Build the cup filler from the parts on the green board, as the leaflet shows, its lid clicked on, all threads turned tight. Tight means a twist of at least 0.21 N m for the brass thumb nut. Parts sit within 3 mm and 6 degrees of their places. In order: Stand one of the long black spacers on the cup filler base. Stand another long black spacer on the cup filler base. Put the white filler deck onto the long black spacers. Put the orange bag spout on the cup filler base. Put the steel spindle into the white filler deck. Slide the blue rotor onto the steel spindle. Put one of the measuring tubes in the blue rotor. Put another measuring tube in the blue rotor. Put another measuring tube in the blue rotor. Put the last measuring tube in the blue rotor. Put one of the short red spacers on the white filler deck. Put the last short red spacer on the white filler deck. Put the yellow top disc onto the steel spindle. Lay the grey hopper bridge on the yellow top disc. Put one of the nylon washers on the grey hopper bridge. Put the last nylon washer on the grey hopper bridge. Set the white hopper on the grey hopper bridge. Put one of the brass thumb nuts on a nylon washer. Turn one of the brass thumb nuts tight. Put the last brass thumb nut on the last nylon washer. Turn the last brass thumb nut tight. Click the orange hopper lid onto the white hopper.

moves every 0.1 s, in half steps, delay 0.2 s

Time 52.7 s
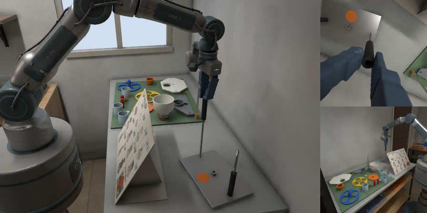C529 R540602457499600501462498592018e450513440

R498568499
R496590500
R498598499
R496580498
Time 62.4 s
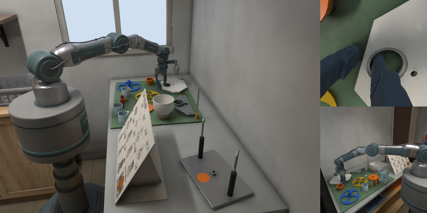C529 R500676645503600500599497513025e435578581

hold
hold
hold
hold
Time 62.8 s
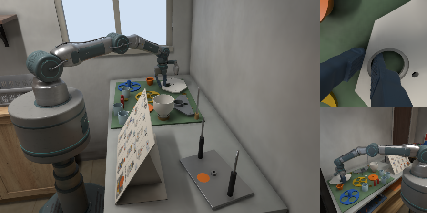C529 R500676645503600500599497513016e435578581

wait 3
R497496495
hold
hold
R496484497
R496472497
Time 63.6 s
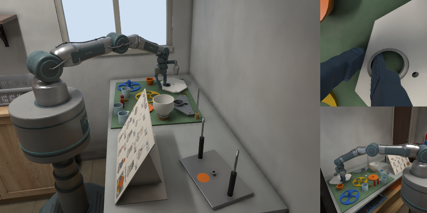C529 R500676645503600500599497513016e435578580

R498464498
R499466496
R499476496
hold
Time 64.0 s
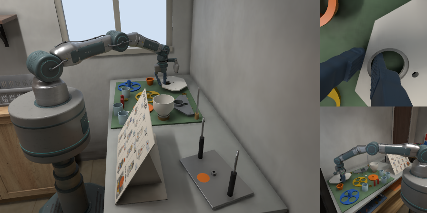C529 R500671645502600500599498513016e435574580

hold
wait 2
R496488497
R496480497
R499460496
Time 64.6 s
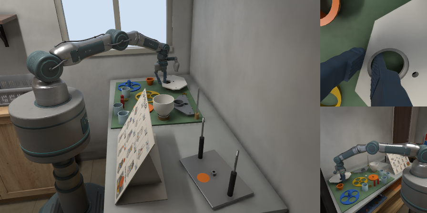C529 R500670645502600500599498513016e435573580

R499440490
R501414476
R504396458500498498500
R507392434
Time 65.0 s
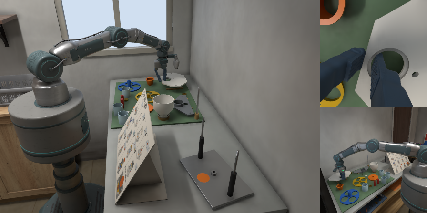C529 R500661644503600500599497513016e435563578

R510400413500496498500
R515414395
R516428383500496500500
R518444375498496500500
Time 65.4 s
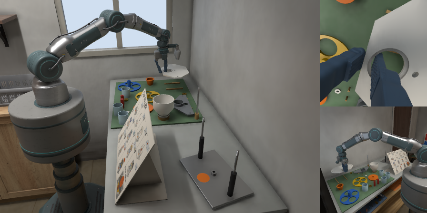C529 R502641629504600501599496515016e433539567

R519456371498496500500
R519466369498496500500
R518472367498496500500
R519478367498496498500
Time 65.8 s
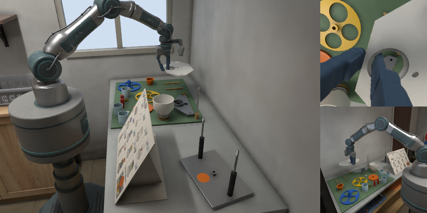C529 R506630604503600501598497518016e432523552

R519482367500496498500
R520484365500496498500
R519484365498496500500
R520484367498496500500
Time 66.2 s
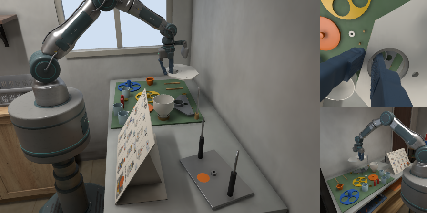C529 R511627576503600502598496521016e432515537

R519484367498496500500
R520484367499496498500
R519486367499496498500
R520484367501496498500
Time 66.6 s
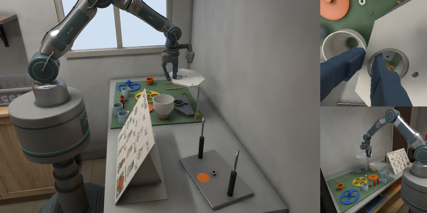C529 R515624548503600501597497525016e433511524

R520484366501496498500
R521484367499496498500
R521484369498496499500
R520486368498496499500
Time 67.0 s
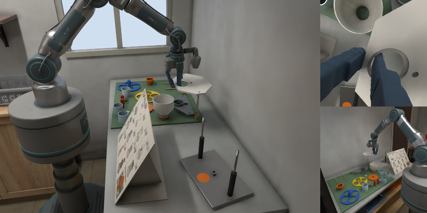C529 R520622520503600502596496528016e434511511

R520486368499496498500
R518486369499496497500
R519484370499496497500
R520484370499496497500
